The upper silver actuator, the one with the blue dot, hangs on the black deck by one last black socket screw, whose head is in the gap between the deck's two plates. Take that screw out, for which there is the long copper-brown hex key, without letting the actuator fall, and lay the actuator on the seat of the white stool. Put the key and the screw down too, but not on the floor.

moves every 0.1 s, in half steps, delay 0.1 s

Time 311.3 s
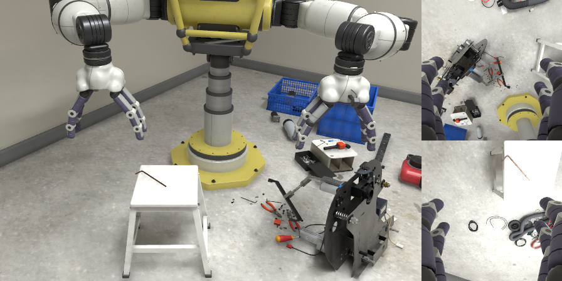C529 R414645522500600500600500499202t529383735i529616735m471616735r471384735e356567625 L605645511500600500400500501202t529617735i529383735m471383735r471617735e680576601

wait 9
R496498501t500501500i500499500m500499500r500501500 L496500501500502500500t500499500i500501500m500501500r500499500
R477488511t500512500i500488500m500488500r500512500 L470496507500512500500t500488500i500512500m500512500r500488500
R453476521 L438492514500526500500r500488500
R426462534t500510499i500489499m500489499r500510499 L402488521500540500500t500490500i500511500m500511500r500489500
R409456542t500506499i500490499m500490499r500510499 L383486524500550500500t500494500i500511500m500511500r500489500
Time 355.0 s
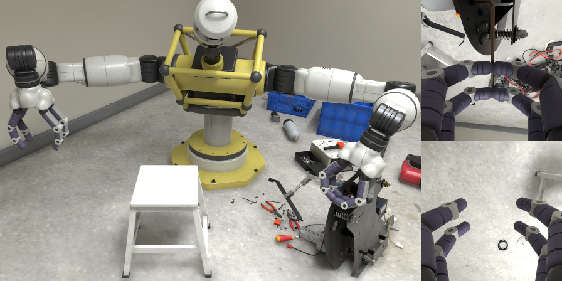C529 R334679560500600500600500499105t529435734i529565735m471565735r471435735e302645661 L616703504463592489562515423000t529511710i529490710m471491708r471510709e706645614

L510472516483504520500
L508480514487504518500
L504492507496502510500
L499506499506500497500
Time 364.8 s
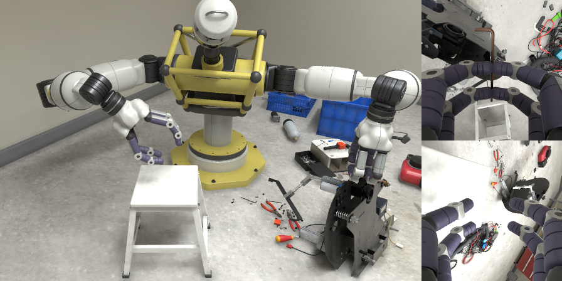C529 R468676545571570510567429523076t529449734i529550735m471550735r471450735e332655616 L639689518495600496471495404000t529510709i529491709m471490709r471510709e706640615

R646512496499496473500 L521516513493542484500
R643514496499496476500 L523518511493542484500
R647510497497494475500 L521516513493540484500
R646510496497494475500 L518524510494532486500
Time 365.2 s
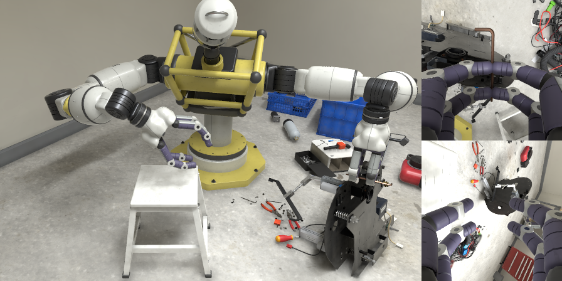C529 R498678545580558514554420526076t529449734i529550735m471550735r471450735e347664605 L644692520505599491443495418000t529510709i529491709m471490709r471510709e708641619

R643516496500496475500 L514534506496524490500
R643516499499498476500 L510544501499514496500
R641518503499498479500 L506548500
R641526509497498483500 L503550497500500500500
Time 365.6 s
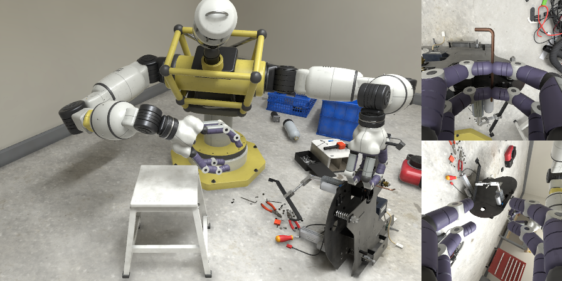C529 R524680544586547518541413528076t529449734i529550735m471550735r471450735e360673598 L647698521509599488431497428000t529510709i529491709m471490709r471510709e710643621

R641534511499500484500 L504550499
R639538514499502487500 L503544497
R637538516499502490500 L501536499
R640540519499500490500 L501526499
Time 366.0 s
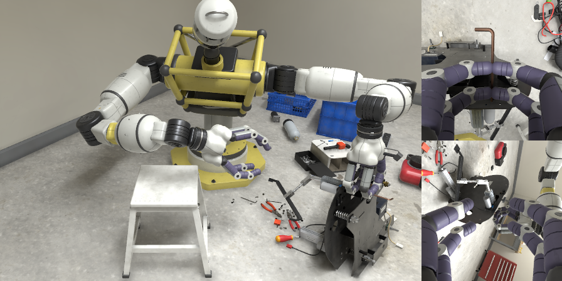C529 R552685547590539520532410530076t529449734i529550735m471550735r471450735e380681591 L648708520510599488431498428000t529510709i529491709m471490709r471510709e710645622

R637540516499502490500 L501518501
R634542516499502490500 L501508501
R624542514499502493500 L500504500i500521486m500523484r500477485
R605548514500502494500
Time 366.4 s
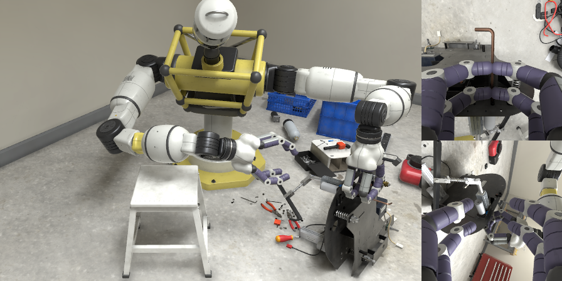C529 R583694551592532523525408530076t529449734i529550735m471550735r471450735e407690587 L648712520509599488431498428000t529510709i529490709m471490709r471510709e711646623

R585552509499504496500
R566558507
R557558506
R545550506 L500500500499502501500
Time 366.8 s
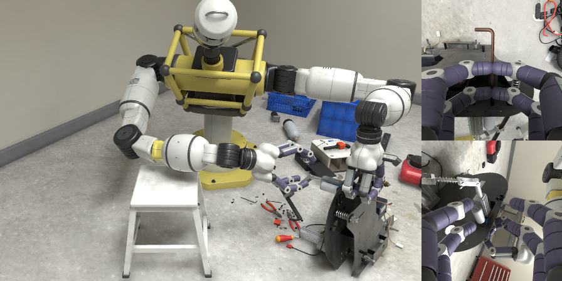C529 R600705553593530523523408530076t529449734i529550735m471550735r471450735e420697589 L648712520509599488431498428000t529510709i529490709m471490709r471510709e711646623

R530538501
R516520501
R506508500
hold
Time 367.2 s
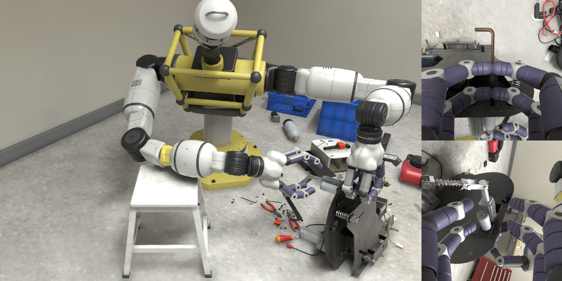C529 R605711553593530522523407530076t529449734i529550735m471550735r471450735e424699590 L648712520509599487430497428000t529510709i529490709m471490709r471510709e711647624

hold
hold
hold
Re497486497
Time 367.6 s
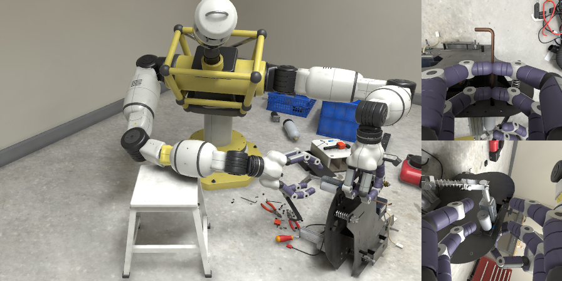C529 R605711553593530521523408531076t529449734i529550735m471550735r471450735e423699590 L648712520509599487430497428000t529510709i529490709m471490709r471510709e711647624

Re490462487
Re486442480
Re486436477
Re489436480
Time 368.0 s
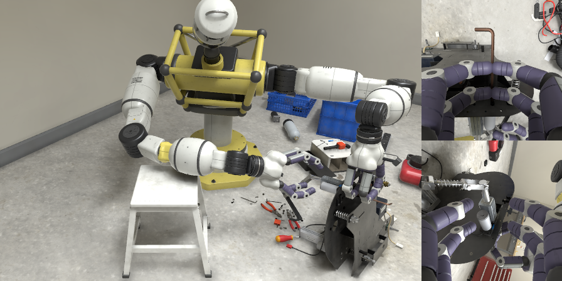C529 R606711553593530521523408530076t529449734i529550735m471550735r471450735e422692588 L648712520509599487430497428000t529510709i529490709m471490709r471510709e711646624

Re493436482
Re496436484 L500498500
Re499436484
Re501438487
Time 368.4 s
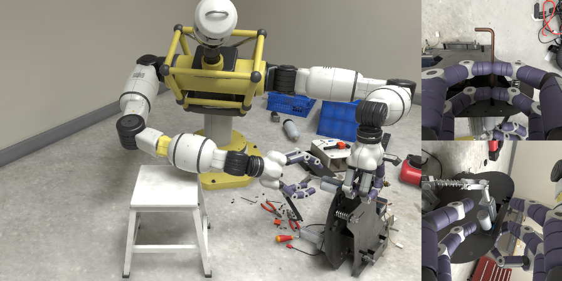C529 R606711553593530521523407530076t529449734i529550735m471550735r471450735e420677583 L648712520509599487430497428000t529510709i529490709m471490709r471510709e711646624

Re504440490
Re506442492
Re507442493
Re510444493
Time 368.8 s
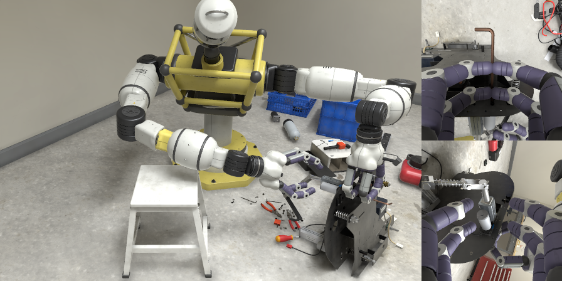C529 R606711553593530521523407530076t529449734i529550735m471550735r471450735e420669582 L648712520509599487430497428000t529510709i529490709m471490709r471510709e711646624

Re511446494
Re510446496
Re508456497
hold
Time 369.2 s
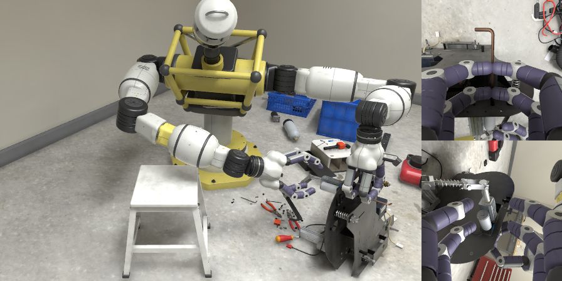C529 R605711553593530521523407530076t529449734i529550735m471550735r471450735e422659581 L648712520509599487430497428000t529510709i529490709m471490709r471510709e711646624

R500500500
hold
R500500500
hold
R506508500
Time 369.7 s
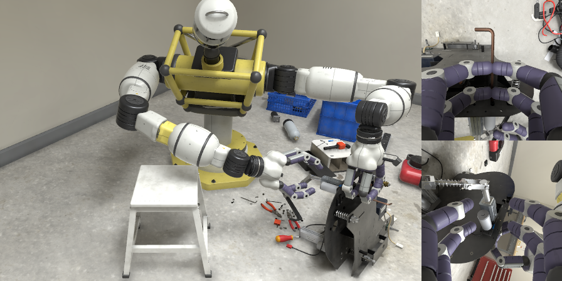C529 R605711553593530521523408530076t529449734i529550735m471550735r471450735e423656581 L648712520509599487430497428000t529510709i529490709m471490709r471510709e711646624

R518522499
R530532501500500503500
R538532504
R538524504500502500500
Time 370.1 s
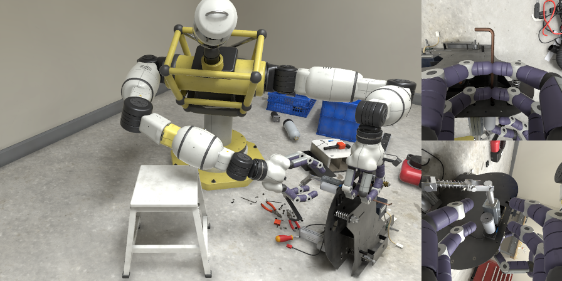C529 R611716553592531522524408531076t529449734i529550735m471550735r471450735e429659581 L648712520509599487430497428000t529510709i529490709m471490709r471510709e711646624

R537520509
R531514506
R524506504
R516506501
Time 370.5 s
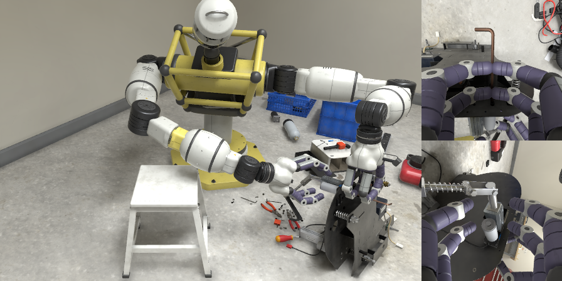C529 R617719555593531522524408530076t529449734i529550735m471550735r471450735e435662582 L648712520509599487430497428000t529510709i529490709m471490709r471510709e711646624

R508504503
R504502501
hold
hold
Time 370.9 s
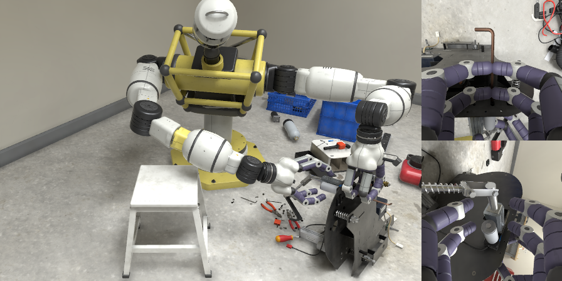C529 R618720555593531521524408530076t529449734i529550735m471550735r471450735e436662582 L648712520509599487430497428000t529510709i529490709m471490709r471510709e711646624

hold
Rt500504500i500495500m500495500r500505500
hold
Rt500504500i500495500m500495500r500505500
Rt500504500i500495500m500495500r500505500
Rt500504500i500495500m500495500r500505500
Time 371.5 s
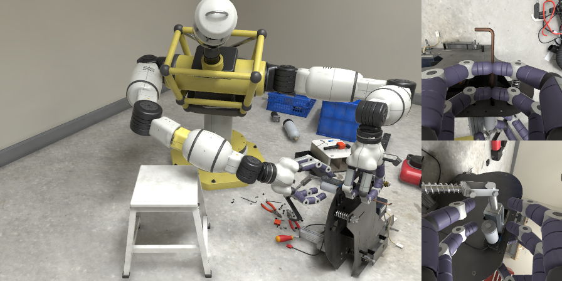C529 R618720555593531521524408530066t529454734i529545735m471545735r471455735e436662582 L648712520509599487430497428000t529510709i529490709m471490709r471510709e711646624

Rt500504500i500495500m500495500r500505500
Rt500504500i500495500m500495500r500505500
Rt500504500i500495500m500495500r500505500
Rt500504500i500495500m500495500r500505500
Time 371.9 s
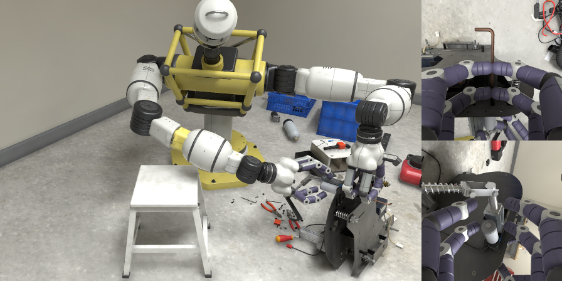C529 R618720555593531521524408530054t529459734i529539735m471539735r471461734e436662582 L648712520509599487430497428000t529510709i529490709m471490709r471510709e711646624

Rt500504500i500495500m500495500r500505500
Rt500504500i500495500m500495500r500505500
Rt500504500i500495500m500495500r500505500
Rt500504500i500495500m500495500r500500501
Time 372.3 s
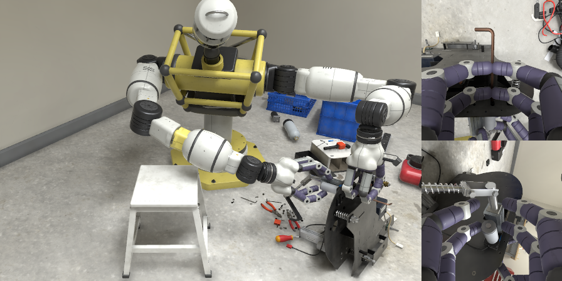C529 R618720555593531521524408530043t529464734i529533735m471533735r471466735e436662582 L648712520509599487430497428000t529510709i529490709m471490709r471510709e711646624

Rt500504500i500495500m500495500r500499500
Rt500504501i500495500m500500499
Rt500504500i500495500m500501500
Rt500505500i500495500
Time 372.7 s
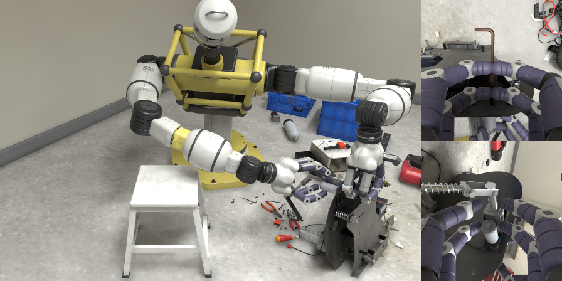C529 R618720555593531521524408530033t529469734i529528735m471530735r471465735e436662582 L648712520509599487430497428000t529510709i529490709m471490709r471510709e711646624

Rt500505500i500495500
Rt500505500i500499500
Rt500505500
Rt500505500
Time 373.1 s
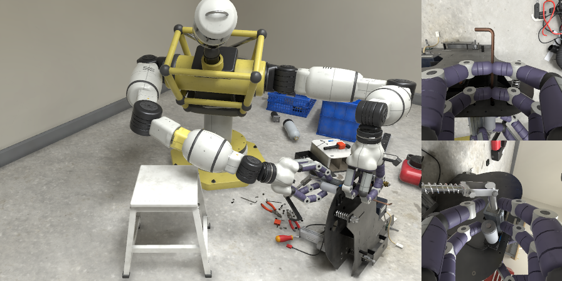C529 R618720555593531521524408530023t529475735i529524735m471532735r471465735e436662582 L648712520509599487430497428000t529510709i529490709m471490709r471510709e711646624

Rt500505500
Rt500505500
Rt500505500
Rt500505500
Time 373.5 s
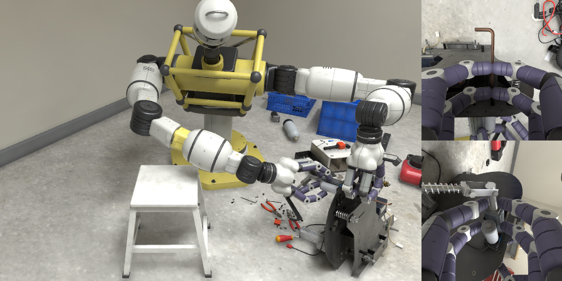C529 R618720555593531521524408530018t529482735i529525735m471532735r471465735e436662582 L648712520509599487430497428000t529510709i529490709m471490709r471510709e711646624

Rt500504498i500492497m500493498r500508498
Rt500513494i500477491m500477492r500523493
Rt500523488i500463483m500464485r500535486
Rt500526487i500459480m500463484r500539484 Lt500488493i500521487m500524483r500477484
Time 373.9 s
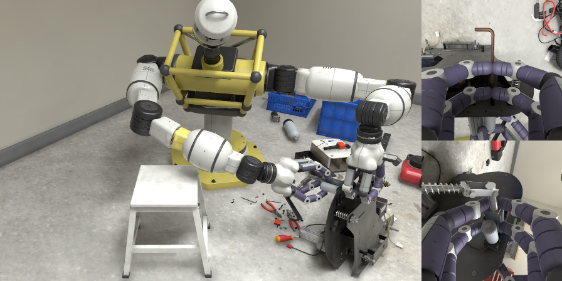C529 R619720555593531521524408530013t529485734i529523735m471528734r471468734e436663582 L648712520509599487430497428000t529510709i529490709m471490709r471510709e711646624

Rt500525487
Rr500538484
hold
hold
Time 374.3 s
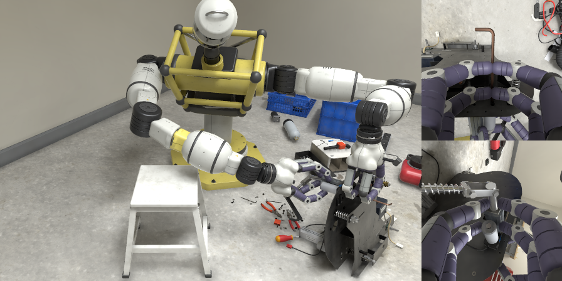C529 R619720555593530521523407530012t529486733i529523735m471528734r471469734e435664582 L648712520509599487430497428000t529510709i529491709m471490709r471510709e711646624

L496498501493498493500
L493498501487498487500
L492496503487500487500
L493498504492500492500
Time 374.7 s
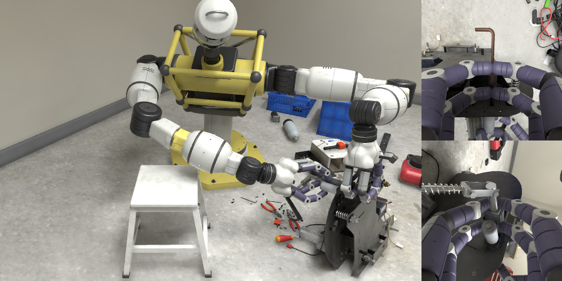C529 R619720555593530521523407530012t529486733i529523735m471528734r471469734e435664582 L647712520515597481431497428000t529510709i529491709m471490709r471510709e711647624

L496498504496500496500
L497500503
L497500503
hold
hold
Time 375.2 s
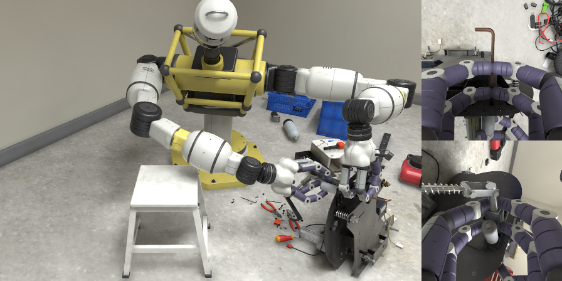C529 R619720555593530521523407530012t529486733i529523735m471528734r471469734e435664582 L647711520517596479431497428000t529510709i529491709m471490709r471510709e711647624

hold
L497498503
hold
L496496504
L496496504
L496496504
L496496504503500503500
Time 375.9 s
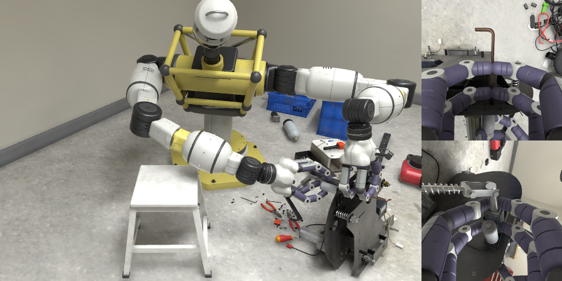C529 R619720555593530521523407530012t529486733i529523735m471528734r471469734e435664582 L647711521517596479431497428000t529510709i529491709m471490709r471510709e711646624

L496498501506500503500
L496500501510500504500e494488489
L497502500513500504500
L500502500507502510500
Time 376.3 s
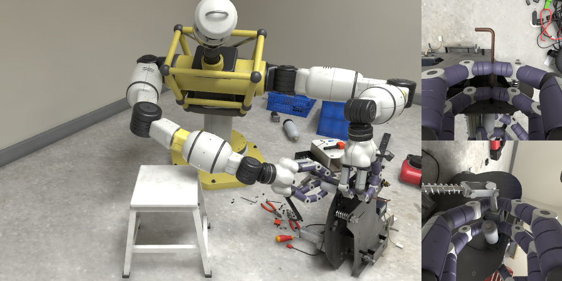C529 R619720555593530521523407530012t529486733i529523735m471528734r471469734e435664582 L646711521515597483431498428000t529510709i529491710m471490709r471510709e711646623

L500504503501502516500
Rt500524488i500459479 L500502503500500511500
L497502503503500503500
L496500501504500499500
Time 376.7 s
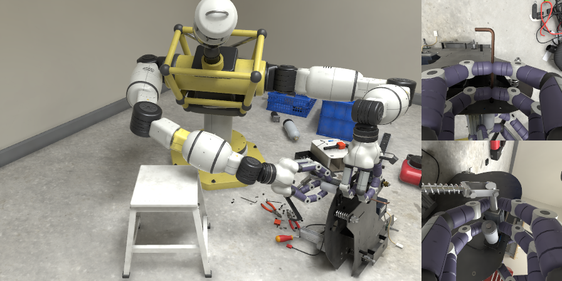C529 R619720555593530521523407530012t529486733i529523735m471528734r471469734e436664582 L646712521509599485430495428000t529510709i529491710m471490709r471510709e712646625

L496500504
hold
L496500504
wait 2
L494502503510498490500
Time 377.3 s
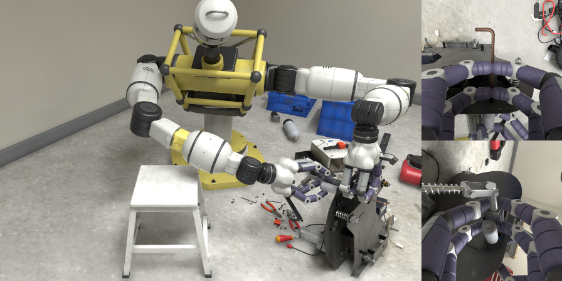C529 R619720555593530521523407530012t529486733i529523735m471528734r471469734e436664582 L646712521509599486431497428000t529510709i529491710m471490709r471510709e711646624

L494502503520496480500
L494502500527496473500
L493502501527496473500t500486491i500522485m500522485r500478485
L493502501527496473500
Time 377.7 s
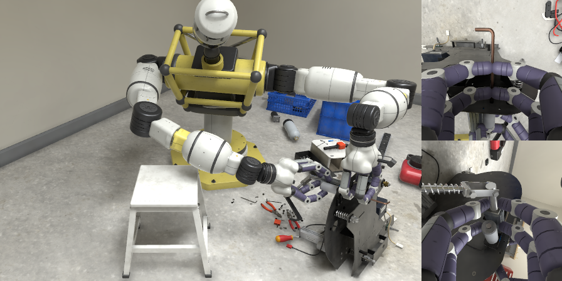C529 R619720555593530521523407530012t529486733i529523735m471528734r471469734e436664583 L646712521521598500433514427000t529510709i529491710m471490709r471510709e703643609

L494502500527494473500e442474422
L496502501517496480500
hold
L497500503500502497500
